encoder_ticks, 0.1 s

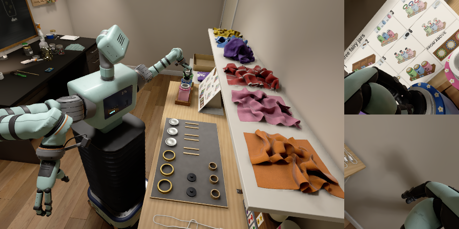R joints 113 117 -84 127 -145 125 -136, 358 -459 322, 0 0 -100, 50 -87 0, 81, tips 13 -10 103, 18 89 104, 3 90 105. L joints -34 43 85 98 104 -110 19, 77 716 169, 0 1 -100, -82 -58 0, 6, tips 13 -30 104, 20 -48 105, 5 -49 105. Torso joints 253. Base. Camera 758 -533 852, -42 67 -61, 81 58 7
3329,3376,1091,3496,393,3476,501,81,13,-10,103,18,89,104,3,90,105,1666,2541,3011,3159,3226,795,2261,6,13,-30,104,20,-48,105,5,-49,105,253,0,0,2048

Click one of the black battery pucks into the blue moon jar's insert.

3329,3376,1091,3495,393,3476,501,81,13,-10,103,18,89,104,3,90,105,1680,2524,3001,3165,3204,807,2245,0,12,-40,101,19,-43,104,5,-44,103,253,0,0,2048
